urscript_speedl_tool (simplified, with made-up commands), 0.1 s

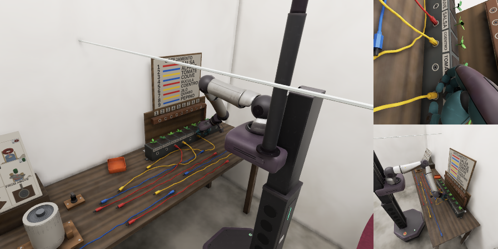R 137 765 1454, -8 88 47, -99 0 -17, 10, tips 18 29 106, 18 65 108, 7 43 74, -10 41 66, -21 40 59. Base. Camera 834, 1 43 90, 100 -3 0

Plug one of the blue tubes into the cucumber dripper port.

speedl(in_tool([0.024, -0.023, -0.029, 0.46, 0.22, 0.95]), a=5)
rq_move(229)
set_thumb([0.000, 0.000, 0.000])
set_index([0.000, 0.000, 0.000])
set_middle([0.000, 0.000, 0.000])
set_ring([0.000, 0.000, 0.000])
set_little([0.000, 0.000, 0.000])
set_base([0.000, 0.000, 0.00])
